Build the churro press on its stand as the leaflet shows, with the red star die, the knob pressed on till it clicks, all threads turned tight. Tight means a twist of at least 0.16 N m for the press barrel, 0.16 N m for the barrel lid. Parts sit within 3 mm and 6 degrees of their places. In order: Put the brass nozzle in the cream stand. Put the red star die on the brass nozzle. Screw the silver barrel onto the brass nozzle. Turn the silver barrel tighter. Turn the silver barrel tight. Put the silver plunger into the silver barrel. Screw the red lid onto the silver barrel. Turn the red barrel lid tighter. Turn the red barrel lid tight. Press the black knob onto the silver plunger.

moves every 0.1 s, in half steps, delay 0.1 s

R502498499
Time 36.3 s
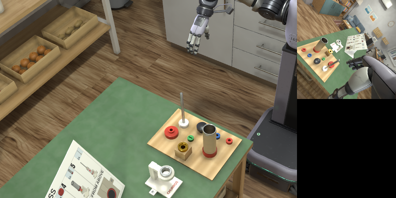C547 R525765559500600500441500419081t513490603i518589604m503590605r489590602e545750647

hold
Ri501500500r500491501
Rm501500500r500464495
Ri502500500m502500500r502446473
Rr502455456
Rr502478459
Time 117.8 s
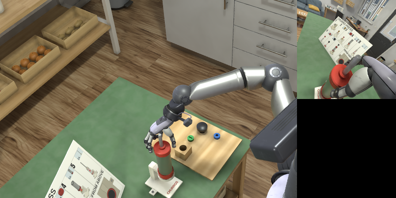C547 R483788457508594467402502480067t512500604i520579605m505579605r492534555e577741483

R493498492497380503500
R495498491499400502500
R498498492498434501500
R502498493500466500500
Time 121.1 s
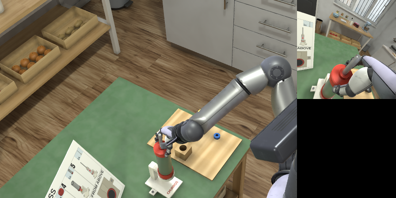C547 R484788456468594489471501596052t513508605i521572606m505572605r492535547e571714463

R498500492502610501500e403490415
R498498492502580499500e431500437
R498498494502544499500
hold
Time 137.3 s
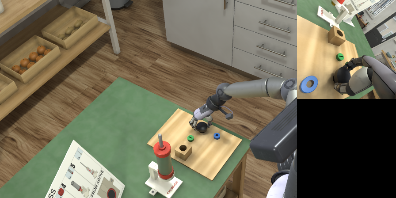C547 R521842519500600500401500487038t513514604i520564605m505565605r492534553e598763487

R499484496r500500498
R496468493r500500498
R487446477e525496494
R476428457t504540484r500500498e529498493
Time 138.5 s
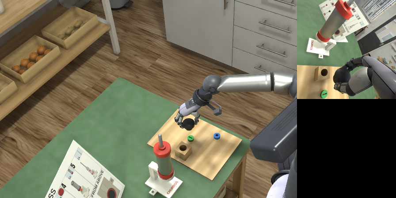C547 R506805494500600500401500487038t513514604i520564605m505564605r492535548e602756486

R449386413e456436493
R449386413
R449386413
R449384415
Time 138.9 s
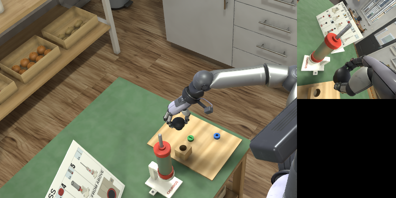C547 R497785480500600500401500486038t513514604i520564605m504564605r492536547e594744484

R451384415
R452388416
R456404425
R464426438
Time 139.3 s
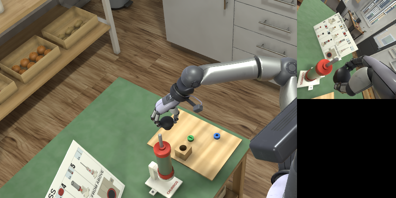C547 R489764465500600500401500486038t513514605i520564605m504564605r492536547e584730478

R476466457e471480482
R486500473
R494526487
R498534494
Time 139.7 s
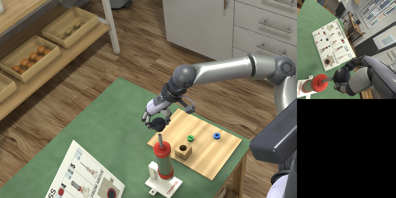C547 R484756456500600500401500486038t513514605i520564605m504564605r492536547e578725474

R499526498
hold
hold
Rt503540484
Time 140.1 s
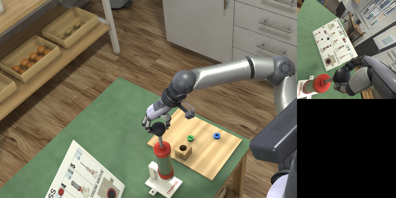C547 R483761456500600500401500486038t513514605i520564605m504564605r492536547e578726475

hold
R501500496
R501508496
R501516496498500499500
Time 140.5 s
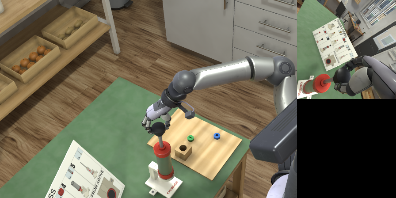C547 R483761456500600500401500486038t512514604i520564605m505565605r492536547e578726475

R501524496
R501528496
R501528498
R499524498
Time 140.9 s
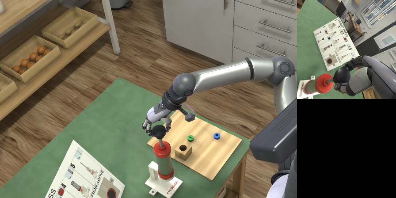C547 R483765456501600498401500486038t512514604i520564605m505565605r492536547e579727476

R499524498
R498528499
R498530501
hold
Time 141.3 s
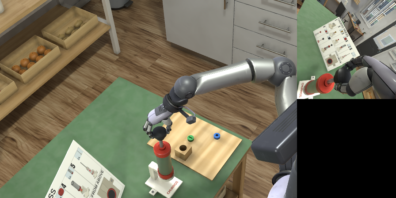C547 R484766455499600499401499486038t511514604i520563605m504565605r492536547e579727476

hold
hold
R496518501
R496510501
R496492501
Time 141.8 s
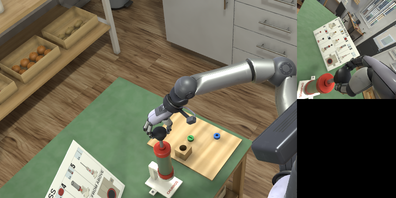C547 R484766455499600499401499486038t511514604i520563605m504565605r492536547e579727476

R498472501
R498454499
R501442496e498488494
R501448496e496492495
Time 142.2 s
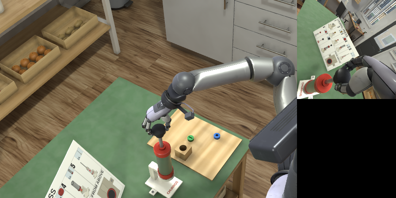C547 R483762456501600498401501486038t511514604i520563605m505565605r492536547e578726475

R501464498
R499480498
hold
hold
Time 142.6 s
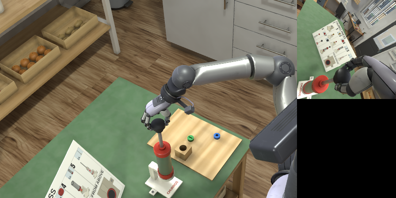C547 R483756456501600498401500486038t511514604i520563605m505565605r492536547e578725474

hold
hold
R501504498
R501512498
R501526498
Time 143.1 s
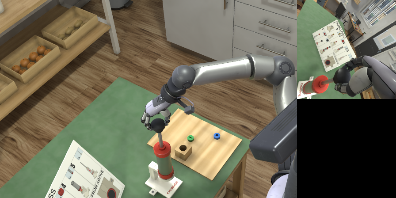C547 R483757456501600499401500486038t511514604i520563605m505565605r492536547e578725474

R499538498
R499542498
R499538498
R501528496
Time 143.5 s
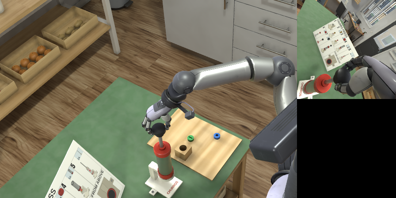C547 R483763456501600499401500486038t511514604i520563605m505565605r492536547e578726475

R501520496
hold
R499504498
hold
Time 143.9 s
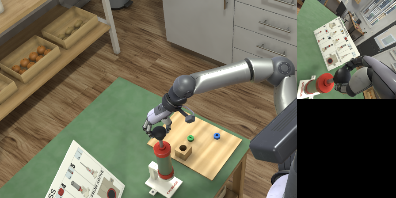C547 R483766456501600499401500486038t511514604i520563605m505565605r492536547e579727476

R499502498
hold
Rt504531490i498484496m500484495
Rt501511498i499495499m500494499
Rt500499500i500501500m500501500
R499500498t500498500i500502500m500502500
R499498498t500498500i500503500m500503500
R499488498t500497500i500504500m500504500
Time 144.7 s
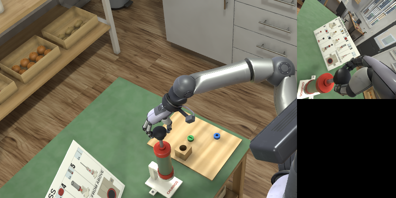C547 R483766456500600499401500486042t511511604i520565605m505566605r492536547e579727476

R499470498t501489499i500512500m500512500r500499504
R501444498t502489500i500512500m500512500r500498505
R505424503t502492500i500509500m500508500r500498506
R517428520r500499505
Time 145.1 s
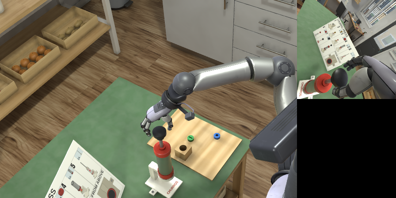C547 R483762456501600498401500486060t511503604i520575605m505576605r492535550e578726475

R533446540e526510509
R553470572t500501500e545530524
R568486592
R574494599r500500501
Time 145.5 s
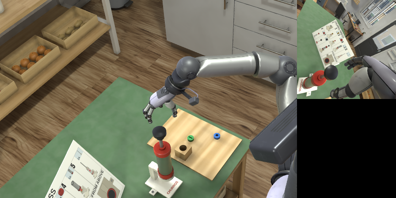C547 R488752462500600499401500486066t513500604i520578605m505579605r492534555e582726476

R569498590
R551498566
R532500543
R517500520
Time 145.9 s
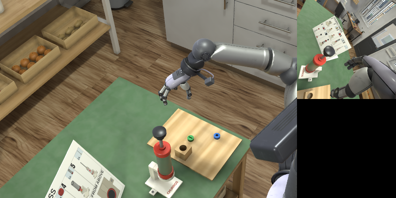C547 R500751479500600498401500486065t512500604i520578605m505579605r492533556e592733480

R506500506
hold
hold
hold
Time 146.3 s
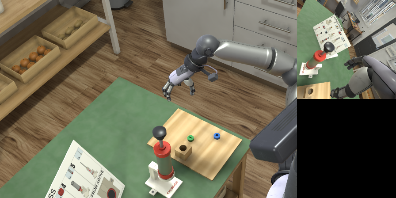C547 R502751482500600498401500486065t512500604i520578605m505579605r492534556e593734480

hold
hold
R499498498
hold
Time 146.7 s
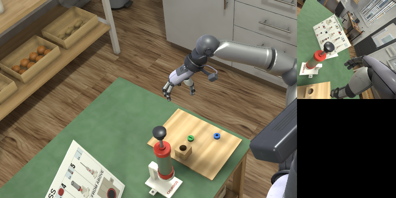C547 R502751482501600498401500486065t512500604i520578605m505579605r492534556e593734480

hold
hold
hold
hold
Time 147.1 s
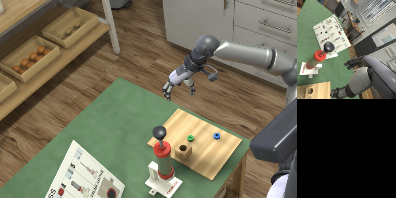C547 R502751482501600499401500486065t512500604i520578605m505579605r492534556e593734480

done
